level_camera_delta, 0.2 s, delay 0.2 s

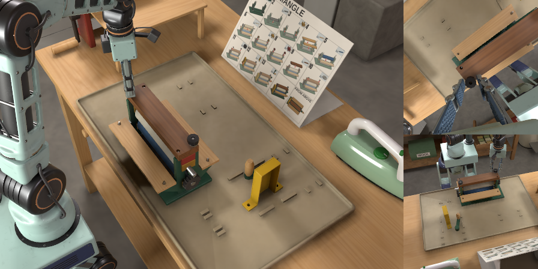R -195 887 962, 0 100 0, 23 0 -97, 35. Base. Camera 1112, 0 75 66, 100 0 0

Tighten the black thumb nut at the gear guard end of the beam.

R500500500500400500500 B500500500
